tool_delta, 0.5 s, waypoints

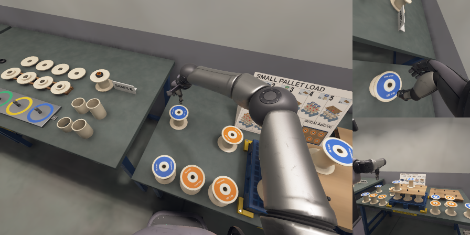R 6 558 498, 8 99 -13, -44 15 88, 51, tips 13 7 104, 17 71 105, 3 71 105, -11 72 102. Base. Camera 757, 0 82 57, 100 0 0

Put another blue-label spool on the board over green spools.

R498534574495500501501t500500500i500500500m500500500 B500500500
